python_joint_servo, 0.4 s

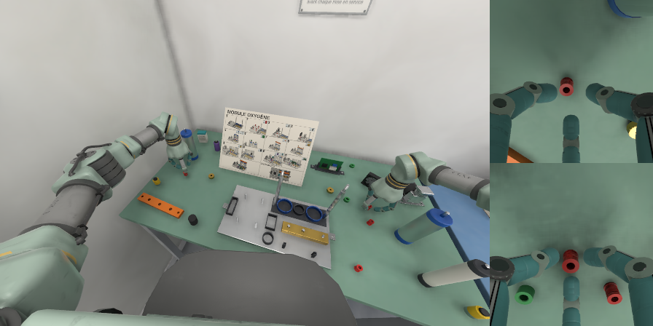R joints 78 64 -102 78 -113 79 -1, 480 -497 886, 0 0 -100, -99 12 0, 29, tips 0 -23 146, 19 11 146, -20 11 147. L joints 72 32 -74 52 -138 103 -43, 627 325 916, 0 0 -100, 87 -49 0, 34, tips 0 25 146, 21 -13 146, -21 -13 146. Torso joints 455. Base. Camera 108 3 1492, 70 4 -72, 5 -100 0
right.servo_j([1.359, 1.118, -1.773, 1.365, -1.978, 1.380, -0.010])
right.gripper.move(0.029)
right.move_thumb(0.000, -0.023, 0.146)
right.move_index(0.019, 0.011, 0.146)
right.move_middle(-0.020, 0.011, 0.147)
left.servo_j([1.252, 0.561, -1.294, 0.912, -2.403, 1.791, -0.749])
left.gripper.move(0.034)
left.move_thumb(0.000, 0.025, 0.146)
left.move_index(0.021, -0.013, 0.146)
left.move_middle(-0.021, -0.013, 0.146)
torso.move(0.455)
base.move(0.000, 0.000, 0.000)

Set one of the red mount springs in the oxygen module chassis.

right.servo_j([1.339, 1.117, -1.768, 1.363, -1.975, 1.353, 0.001])
right.gripper.move(0.015)
right.move_thumb(0.000, -0.016, 0.146)
right.move_index(0.013, 0.007, 0.146)
right.move_middle(-0.012, 0.008, 0.147)
left.gripper.move(0.035)
left.move_index(0.021, -0.013, 0.147)
left.move_middle(-0.021, -0.013, 0.147)
